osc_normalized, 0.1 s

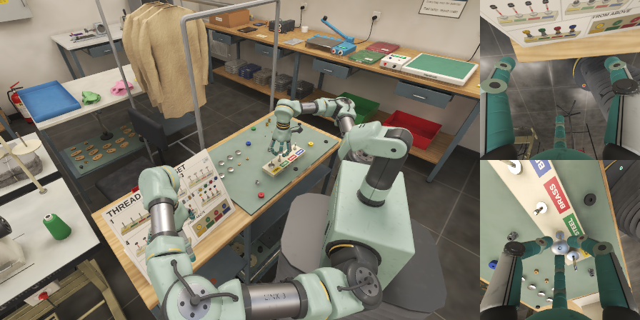R 353 -422 891, 0 0 -100, -9 100 0, 27, tips 0 -22 146, 19 11 146, -18 10 146. L 516 213 1006, 0 0 -100, 0 -100 0, 142, tips 0 82 147, 71 -41 147, -71 -41 147. Base. Camera 181 517 1664, 29 -70 -66, -93 -36 -3

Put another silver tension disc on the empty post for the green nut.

[-0.001, 0.002, -0.015, 0.000, 0.000, 0.000, 0.84, 0.000, 0.000, 0.000, 0.000, 0.000, 0.000, 0.000, 0.000, 0.000, 0.000, 0.000, 0.000, 0.000, 0.000, 0.000, -1.00, 0.000, 0.000, 0.000, 0.000, 0.000, 0.000, 0.000, 0.000, 0.000, 0.000, 0.000, 0.000]
